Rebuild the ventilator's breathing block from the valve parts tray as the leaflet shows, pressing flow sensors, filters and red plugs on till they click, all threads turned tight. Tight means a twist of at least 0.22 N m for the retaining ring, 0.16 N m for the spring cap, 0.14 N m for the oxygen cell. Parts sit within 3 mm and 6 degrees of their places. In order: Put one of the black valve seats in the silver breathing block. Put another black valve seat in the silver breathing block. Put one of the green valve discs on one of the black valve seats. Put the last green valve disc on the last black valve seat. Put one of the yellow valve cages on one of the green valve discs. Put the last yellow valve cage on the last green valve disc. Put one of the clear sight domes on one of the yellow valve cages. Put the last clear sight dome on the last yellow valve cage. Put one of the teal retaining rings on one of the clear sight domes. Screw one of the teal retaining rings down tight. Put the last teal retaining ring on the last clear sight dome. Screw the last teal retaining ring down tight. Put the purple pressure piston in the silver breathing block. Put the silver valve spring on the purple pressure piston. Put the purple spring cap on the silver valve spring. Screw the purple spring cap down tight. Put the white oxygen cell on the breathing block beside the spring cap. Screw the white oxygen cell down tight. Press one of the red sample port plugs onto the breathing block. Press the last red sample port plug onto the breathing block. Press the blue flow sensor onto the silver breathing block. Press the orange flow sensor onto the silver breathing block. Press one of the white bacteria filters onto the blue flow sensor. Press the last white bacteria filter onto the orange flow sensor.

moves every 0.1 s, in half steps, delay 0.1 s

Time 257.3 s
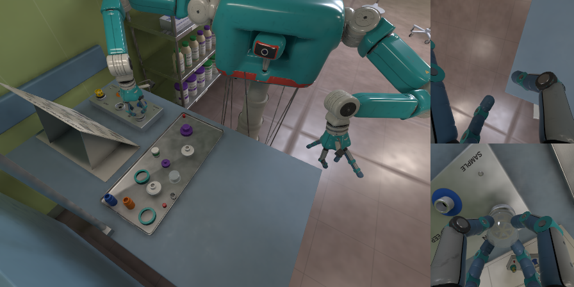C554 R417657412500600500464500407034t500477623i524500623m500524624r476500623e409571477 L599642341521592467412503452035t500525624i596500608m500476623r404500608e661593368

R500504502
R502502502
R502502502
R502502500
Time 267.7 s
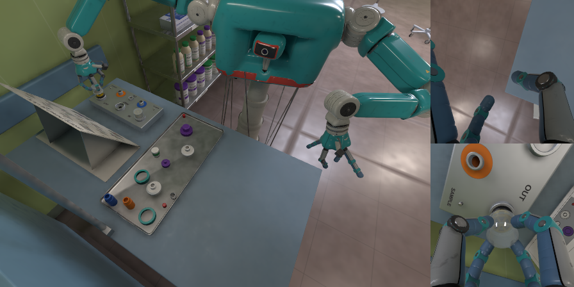C554 R364652445500600500424500435034t500477622i524500623m500524623r476500622e412557481 L599642341521592467412503452035t500525624i596500608m500476623r404500608e661593368

R500508500
R500508500
R500508502
R502508502
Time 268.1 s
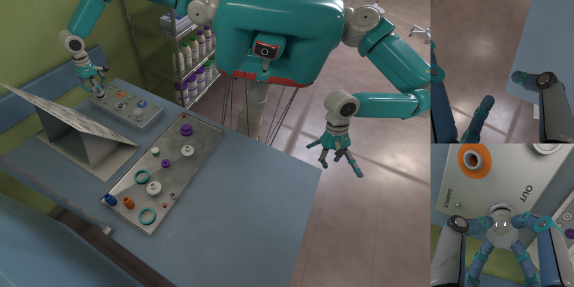C554 R364654445500600500424500435034t500477622i524500623m500524623r476500622e411559481 L599642341521592467412503452035t500525624i596500608m500476623r404500608e661593368

R502510502
R502510500
R500508500
R500504502
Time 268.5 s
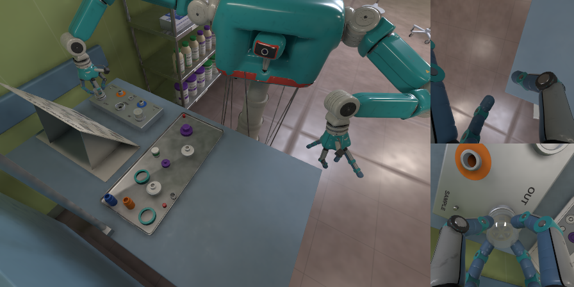C554 R364657445500600500424500435034t500477622i524500623m500524623r476500622e411561482 L599642341521592467412503452035t500525624i596500608m500476623r404500608e661593368

R500502502
R500502502
R500502500
hold
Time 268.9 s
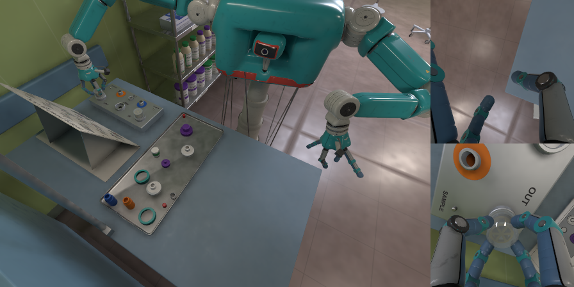C554 R364658445500600500424500435034t500477622i524500623m500524623r476500622e411562482 L599642341521592467412503452035t500525624i596500608m500476623r404500608e661593368

hold
Rt500508497i488500495m500487495r512500496
Rt500503499i496500499m500496499r504500499
Rt500499500i501500500m500501500r499500500
Rt500498500i502500500m500502500r498500500
R502498502t500497500i503500500m500503500r497500500
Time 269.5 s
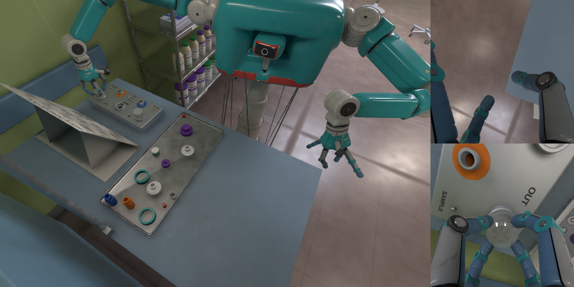C554 R364658445500600500424500435037t500475623i525500623m500526623r475500623e411562482 L600642341521592467412503452035t500525624i596500608m500476623r404500608e661593368

Rt500496500i504500500m500504500r496500500
Rt500495500i505500500m500505500r495500500
Rt500496500i505500500
Rt500497500r497500500
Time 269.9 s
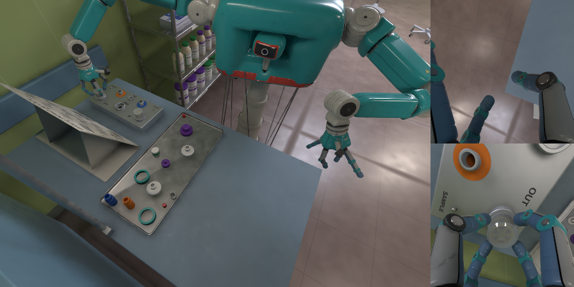C554 R364658445500600500424500435046t500470623i529500623m500530623r470500623e411562482 L599642341521592467412503452035t500525624i596500608m500476623r404500608e661593368

R500496500
R502474498m500501500
R507448495500498500500t500497500i503500500m500503500r497500500
R531438480500488500500t500490500i509500500m500510500r490500500
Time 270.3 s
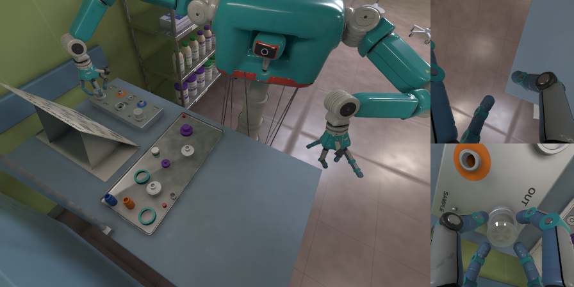C554 R364654445500600500424500435050t500468623i532500623m500532623r468500623e412557481 L599642341521592467412503452035t500525624i596500608m500476623r404500608e661593368

R559442459500476500500t500491500r491500500
R576456446500470500500i507500500
R582468441500470500500
R586474440500470500500
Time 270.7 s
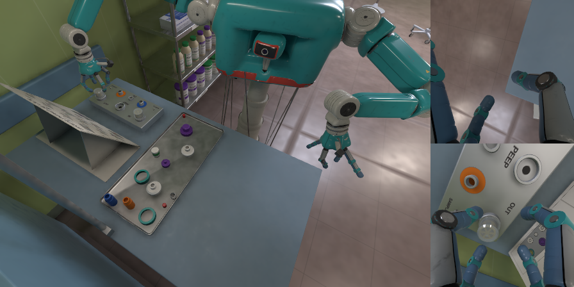C554 R377644436499600500437500423068t500459623i540500623m500540623r460500623e416546479 L600642341521592467412503452035t500525624i596500608m500476623r404500608e661593368

R586476440500470500500
R586476438498470498500
R586478440498470498500
R586482440500470498500
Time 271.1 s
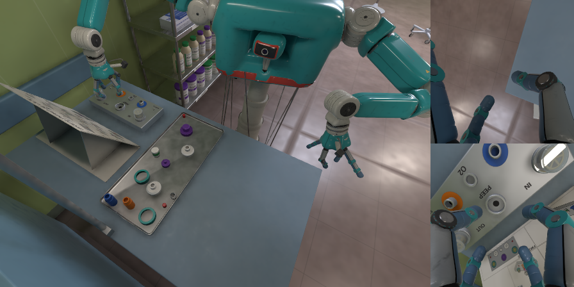C554 R396639422500600500456500410069t500459623i541500623m500541623r459500623e416545479 L600642341521592467412503452035t500525624i596500608m500476623r404500608e661593368

R583488442500472500500
R567500453500476500500
R546514467500482500500
R524514482
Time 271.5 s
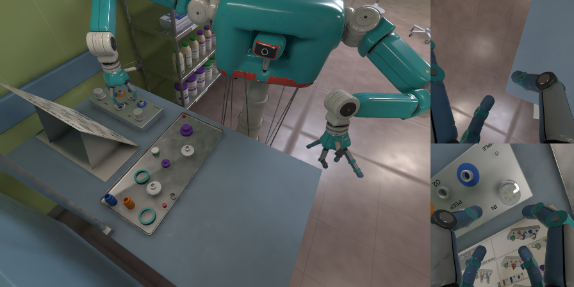C554 R412639410500600500474500403069t500459623i541500623m500541623r459500623e410561478 L599642341521592467412503452035t500525624i596500608m500476623r404500608e661593368

R509504494
R502498500
hold
hold
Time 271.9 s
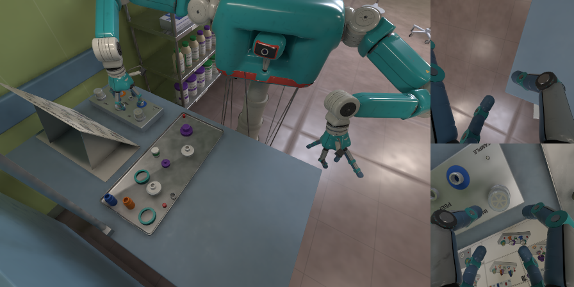C554 R414640409500600500476500403069t500459623i541500623m500541623r459500623e410564477 L600642341521592467412503452035t500525624i596500608m500476623r404500608e661593368

hold
B500500502
B500500511
B499500527
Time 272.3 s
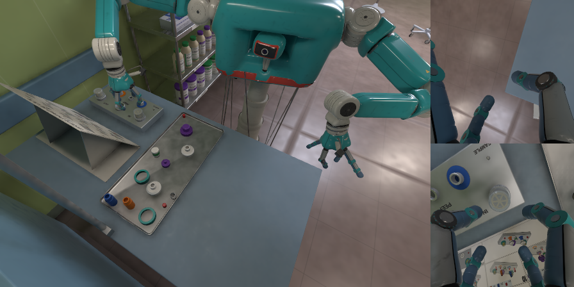C554 R414640409500600500476500403069t500459623i541500623m500541623r459500623e410564476 L600642341521592468412503452035t500525624i596500608m500476623r404500608e661593368

R502498500 L502498502 B499500543
R502498498500498500500 L504498503 B499502555
B499503565
R500498498 B499504572
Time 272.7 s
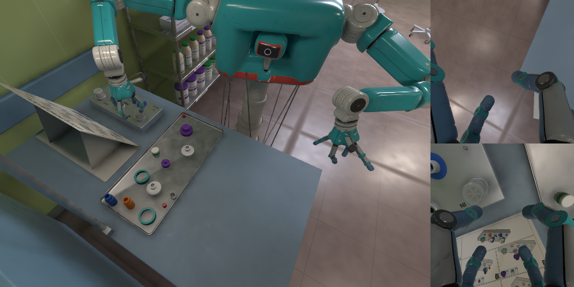C554 R420640391500600500489500401069t500459623i541500623m500541623r459500623e407565455 L614642348525592470419503441035t500525624i596500608m500476623r404500608e673592386

L502496502 B499506572
B499508569
B499510563
B499512553
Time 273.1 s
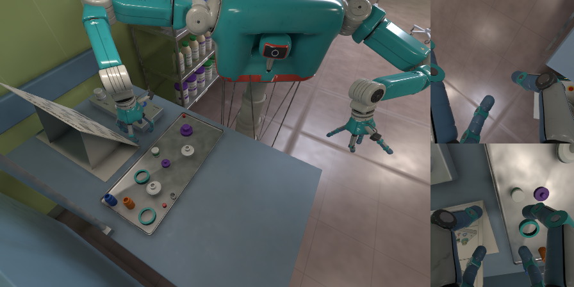C554 R435640365500600500510500400069t500459623i541500623m500541623r459500623e409565426 L633642363531592476433503426035t500525624i596500608m500476623r404500608e683592410

B500513543
L500498500 B501515528
R500498502 L498500498
R497498504 L496498499
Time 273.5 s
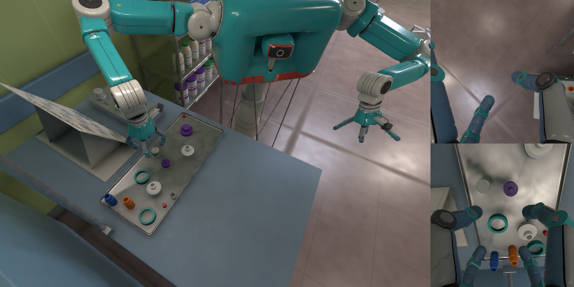C554 R445640353500600501520501402069t500459623i541500623m500541623r459500623e412564413 L642642371533592479441503419035t500525624i596500608m500476623r404500608e686592421

hold
hold
hold
R483514484500498500500 B500500500
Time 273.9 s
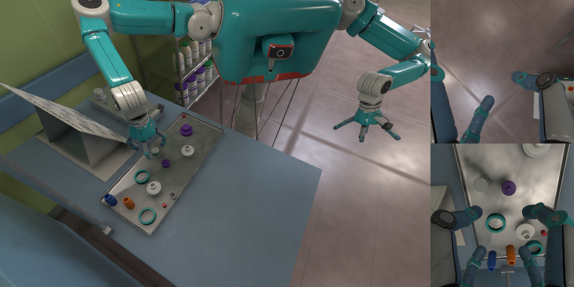C554 R444640353500600500520500402069t500459623i541500623m500541623r459500623e412564413 L641642371533592479441503419035t500525624i596500608m500476623r404500608e685592421

R462534468500494500500
R450552457500490500500
R448562453498490500500
R464560466498494502500
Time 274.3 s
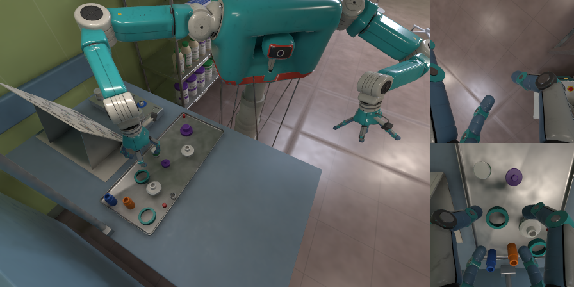C554 R436649346500600501525501403069t500459623i541500623m500541623r459500623e412577410 L641642371533592479441503419035t500525624i596500608m500476623r404500608e685593421

R483550484500496502500
R495528497
R498508500
hold
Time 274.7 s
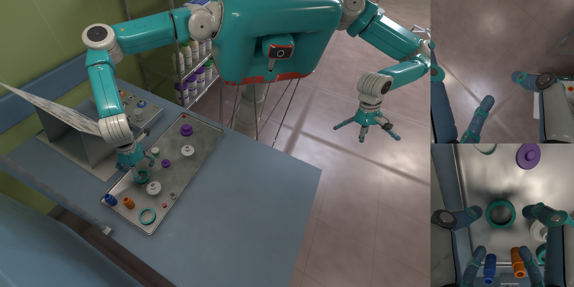C554 R432658343500600501528501404069t500459623i541500623m500541623r459500623e413583408 L641642371533592479441503419035t500525624i596500608m500476623r404500608e685592421

hold
R498518502
R496538501
R496552501
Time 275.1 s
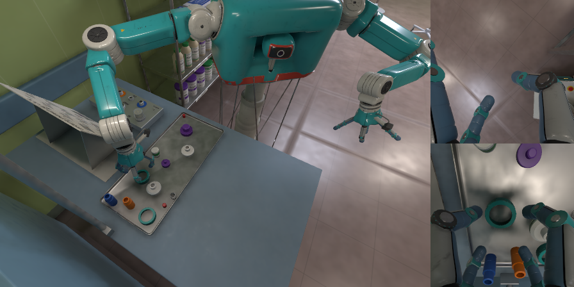C554 R432661342500600501527501404069t500459623i541500623m500541623r459500623e413586408 L641642371533592479441503419035t500525624i596500608m500476623r404500608e685592421

R496554499498500500500t500503500i497500500m500497500r503500500
R498546500t500504499i493500499m500493499r507500499
R498534502t500503500i497500500m500497500r503500500
R500516502t500506499i492500499m500492499r508500499
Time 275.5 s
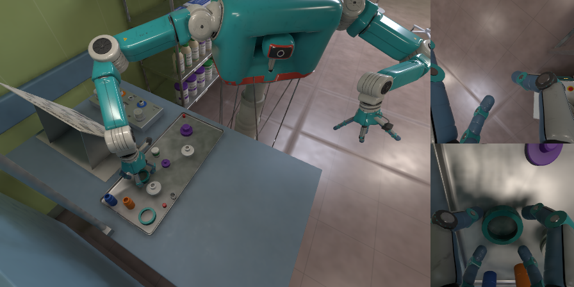C554 R431672342500600500527500404062t500462622i537500623m500537623r463500623e415593407 L641642371533592480441503419035t500525624i596500608m500476623r404500608e685593421

R500504500t500500501i501500501m500501501r499500501
R500498500
hold
Rt500504500i496500500m500495500r504500500
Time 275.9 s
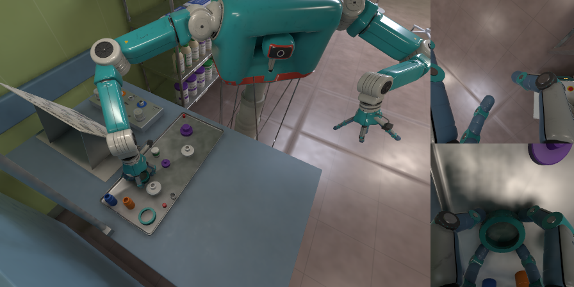C554 R431674342500600500527500404060t500463623i537500623m500537623r464500623e415593407 L641642371533592480441503419035t500525624i596500608m500476623r404500608e685592421

Rt500505500
Rt500505500i494500500r506500500
Rt500505500i495500500m500494500r505500500
Rt500503499i495500499m500495499r505500499
